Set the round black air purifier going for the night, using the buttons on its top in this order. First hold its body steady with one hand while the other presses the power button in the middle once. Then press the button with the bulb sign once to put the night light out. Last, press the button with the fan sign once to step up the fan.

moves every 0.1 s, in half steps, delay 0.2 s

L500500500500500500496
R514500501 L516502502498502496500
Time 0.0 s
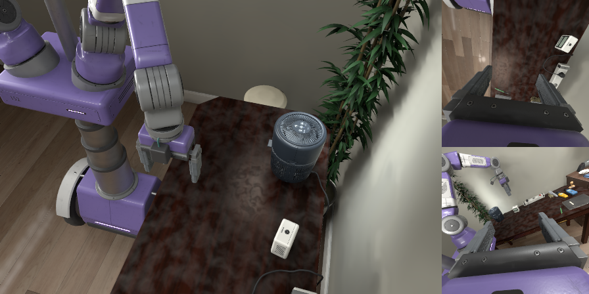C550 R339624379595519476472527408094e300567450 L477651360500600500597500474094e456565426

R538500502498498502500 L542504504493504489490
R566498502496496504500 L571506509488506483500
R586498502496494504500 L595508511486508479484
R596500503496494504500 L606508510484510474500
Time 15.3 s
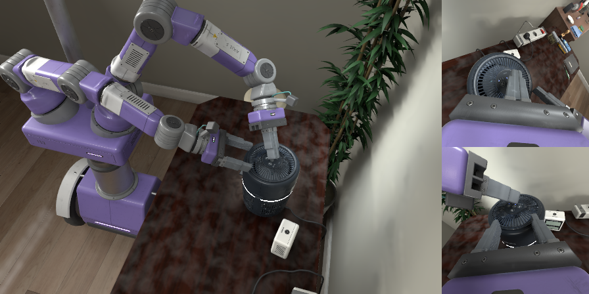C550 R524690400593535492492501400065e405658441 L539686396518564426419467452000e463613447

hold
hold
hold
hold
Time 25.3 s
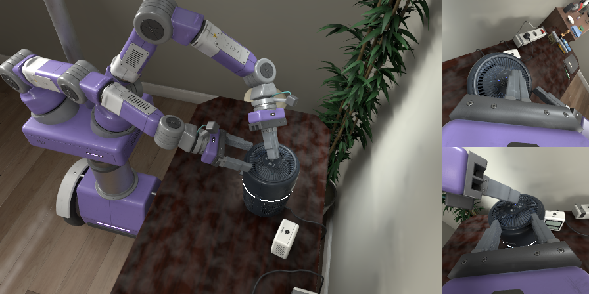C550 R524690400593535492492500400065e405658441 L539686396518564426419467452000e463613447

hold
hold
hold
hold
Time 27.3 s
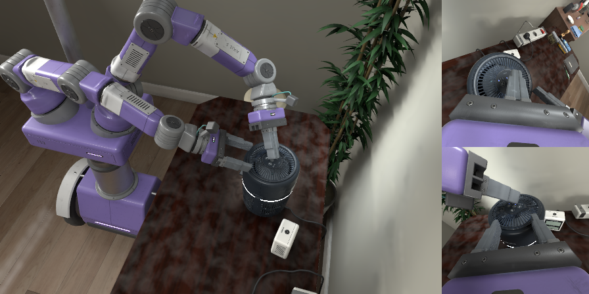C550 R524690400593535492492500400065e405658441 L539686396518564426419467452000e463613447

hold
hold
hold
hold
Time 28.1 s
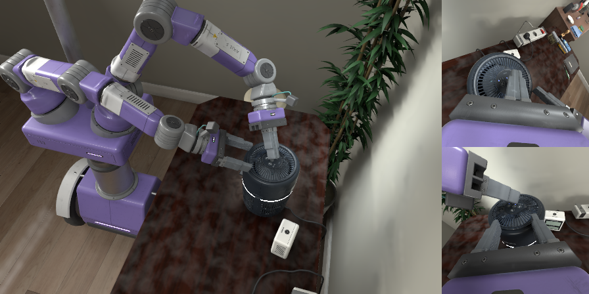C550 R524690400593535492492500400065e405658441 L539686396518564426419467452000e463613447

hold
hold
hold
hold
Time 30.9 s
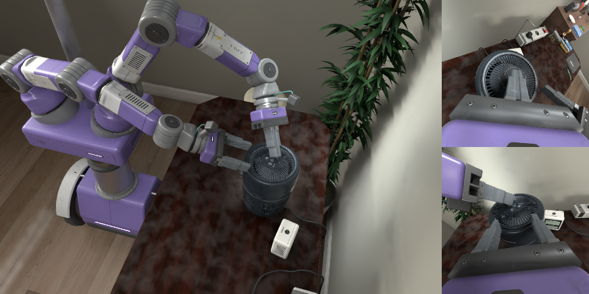C550 R522688400593535492492500400065e404656441 L542687400518564425419467452000e465614447

R418460498500500504500 L520454482501488492509
R406476495499500506508e423418489 L535458469499482488517
R398484492501500508500e420428492 L548468458500476484500
R394490490501500508511e416438494 L557476453498470480526
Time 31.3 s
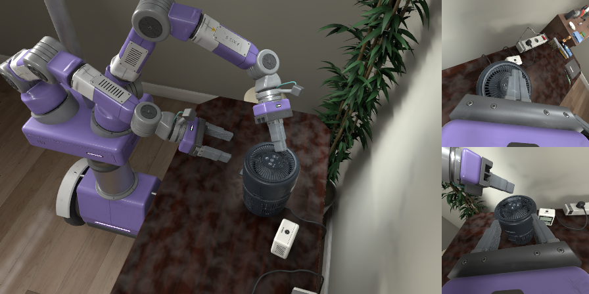C550 R507679400592537492491500400065e391638438 L545678397525564427420470447000e462612449

R392492490501500508500 L553476453496468482500
R392490490501500508503 L547474454496468483520
R392490492501498508500 L540472458494466483500
R392490490501498508503 L532474459493466485510
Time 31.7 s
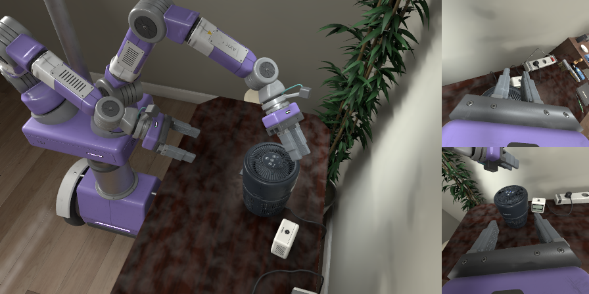C550 R484676399590542492491500400079e373624437 L556672386548557434430479431033e461611447

R392490490501500508500 L524476462493464489500
R392490490501500508504 L515478465491464491511
R392492490501500508500 L505484470491464493500
R392490490501500508503 L495492473492464497510
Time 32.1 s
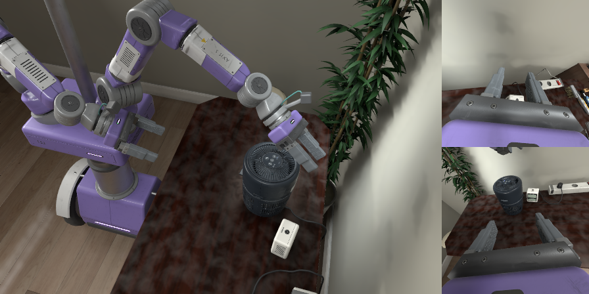C550 R460674398588547492491500400086e356614441 L562667378569548446449481416053e461612444

R393490488501500510500 L484498480494464501500
R393490488501500510503 L475506486496464504510
R392490490501500508500 L467516493498464504500
R396490490501500508500 L458522498499464506508
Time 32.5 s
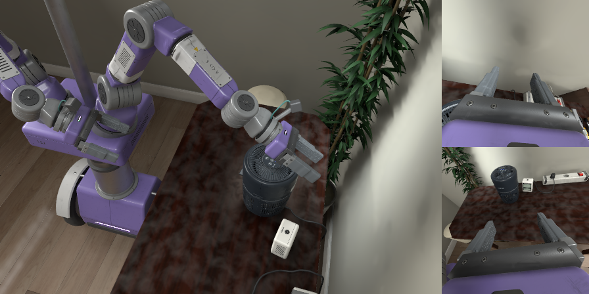C550 R439672396585552492491500400089e342608449 L561665373581545462469477408068e460612441

R413492490501500506500 L447526503503464510500
R434494492502500504500 L441530510505466511506
R464498495502500504500 L434534516509466511500
L430534519511466511500
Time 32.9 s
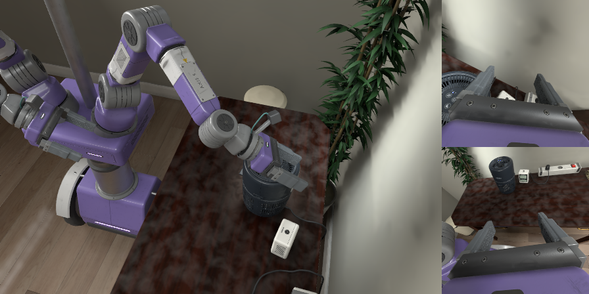C550 R416669395582556492491499400092e331606456 L550670372585550488500476403091e459613436

R500500498 L425530525513466511500
L421526531515468509500
R498500500 L417522532517468510500
L418516534517468508500
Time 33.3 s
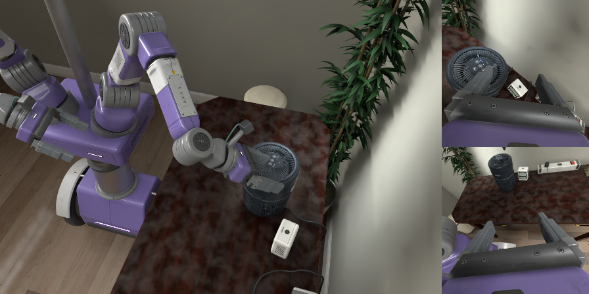C550 R413669394582557493491500400092e330605458 L534677378581557513526485405092e457614432

L431514530515474508500
L446510523512482505500
L471506513508490503500
hold
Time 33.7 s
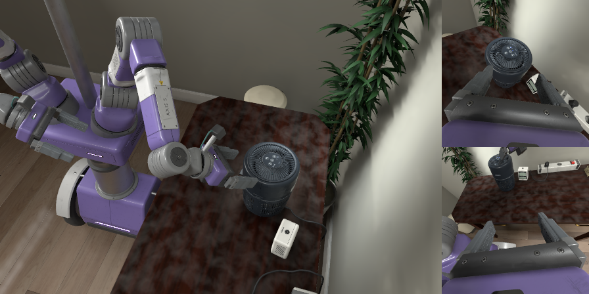C550 R413669394581557493491500400092e330605458 L517681384573558536545498411092e455614428

L502500500500498500500
hold
hold
hold
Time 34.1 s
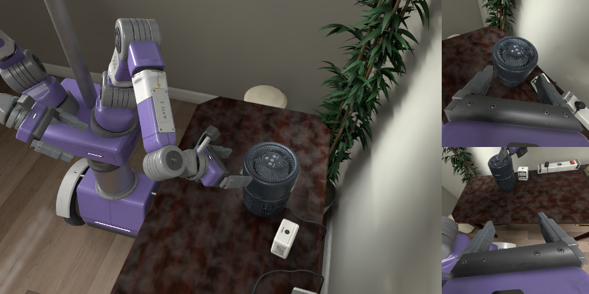C550 R413669394581557493491500400092e330605458 L515681386572557540548500413092e454615427

hold
hold
hold
hold
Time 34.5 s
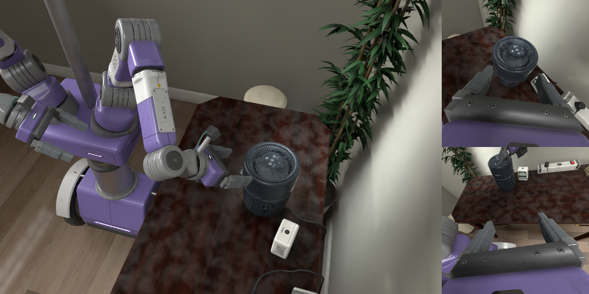C550 R413669394581557493491500400092e330605458 L515681386572557540549500413092e454615427

hold
hold
hold
hold
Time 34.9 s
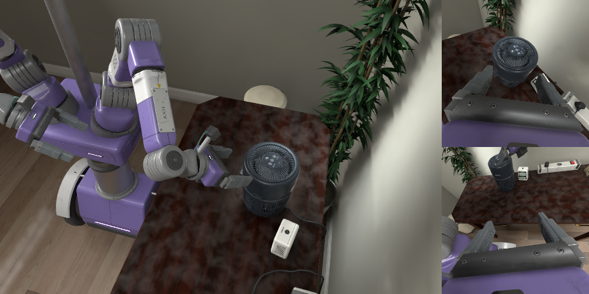C550 R413669394581557493491500400092e330605458 L515681386572557540548500413092e454615427

hold
hold
hold
hold
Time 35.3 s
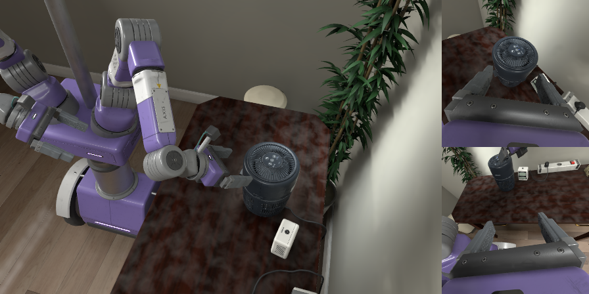C550 R413669394582557493491500400092e330605458 L515681386572557540548500413092e454615427

hold
hold
hold
hold
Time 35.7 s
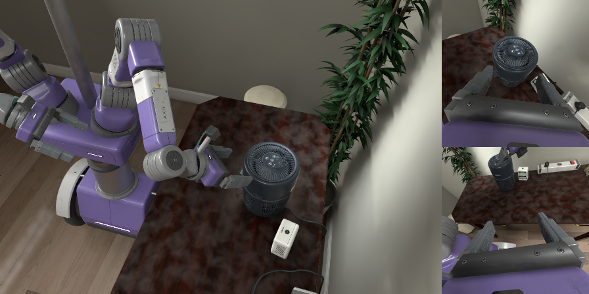C550 R413669394582557493491500400092e330605458 L515681386572557540548500413092e454615427

hold
hold
hold
hold
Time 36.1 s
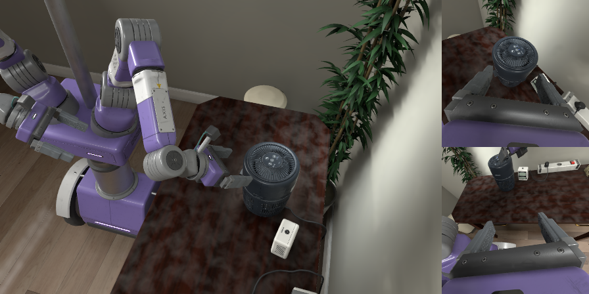C550 R413669394581557493491500400092e330605458 L515681386572557540548500413092e454615427

hold
hold
hold
hold
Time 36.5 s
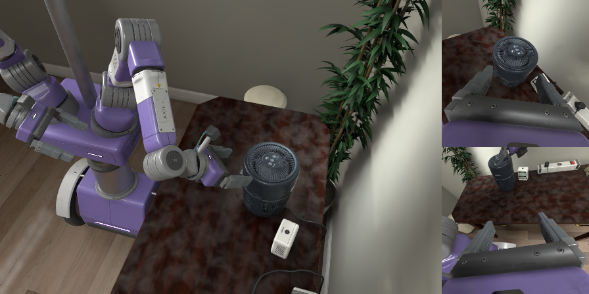C550 R413669394582557493491500400092e330605458 L515681386572557540548500413092e454615427

hold
hold
hold
hold
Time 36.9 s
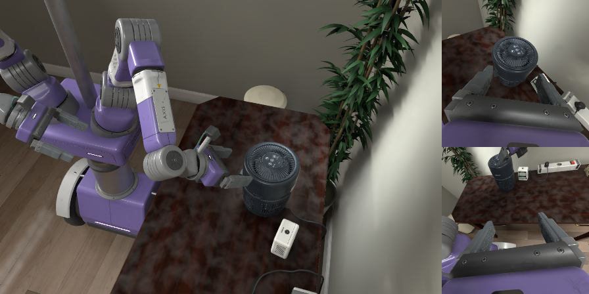C550 R413669394581557493491500400092e330605458 L515681386572557540548500413092e454615427

hold
hold
hold
hold
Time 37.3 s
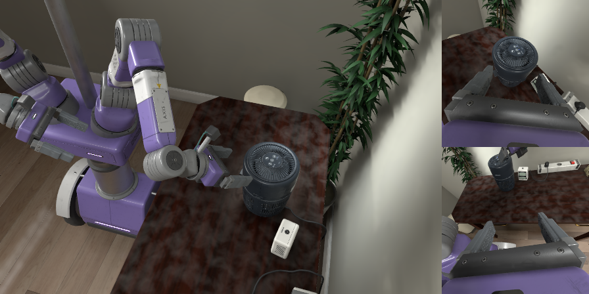C550 R413669394581557493491500400092e330605458 L515681386572557540548500413092e454615427

hold
hold
hold
hold
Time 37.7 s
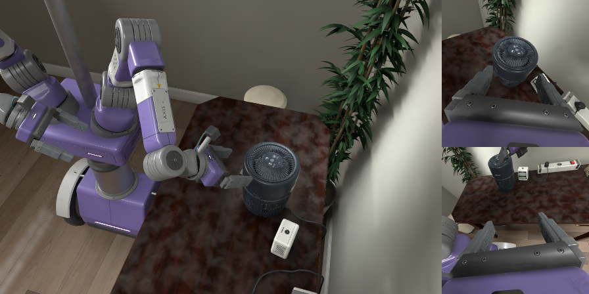C550 R413669394581557493491500400092e330605458 L515681386572557540548500413092e454615427

hold
hold
hold
hold
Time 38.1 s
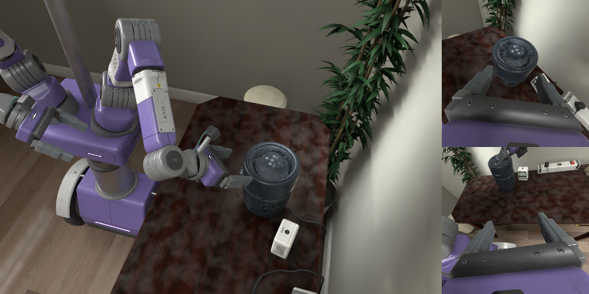C550 R413669394581557493491500400092e330605458 L515681386572557540548500413092e454615427

hold
hold
hold
hold
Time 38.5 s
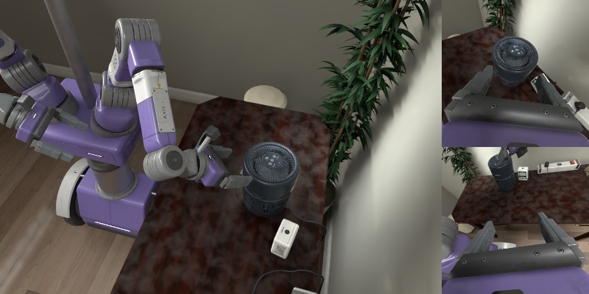C550 R413669394581557493491500400092e330605458 L515681386572557540548500413092e454615427

hold
hold
hold
hold
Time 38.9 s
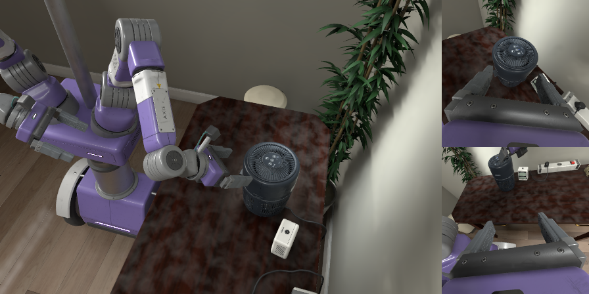C550 R413669394581557493491500400092e330605458 L515681386572557540548500413092e454615427

hold
hold
hold
hold
